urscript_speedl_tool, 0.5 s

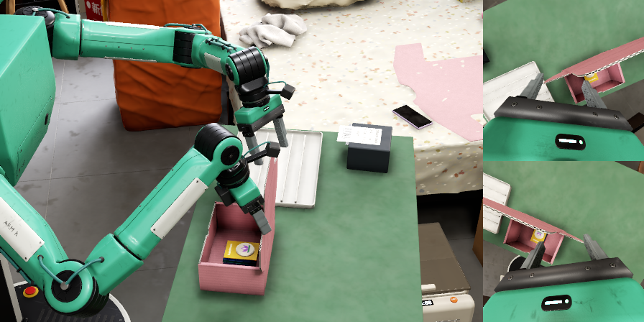R 6 1049 1235, 32 94 14, 42 -1 -91, 80. L 45 1054 1466, 25 94 -22, -66 0 -75, 80. Base. Camera 1290, -1 59 80, 100 2 0

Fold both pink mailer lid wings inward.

speedl(in_tool([-0.006, 0.002, 0.089, 0.00, 0.00, 0.02]), a=5) # right
rq_move(70) # right
speedl(in_tool([-0.001, 0.000, 0.087, 0.00, 0.00, -0.02]), a=5) # left
rq_move(70) # left
set_base([0.000, 0.000, 0.000])
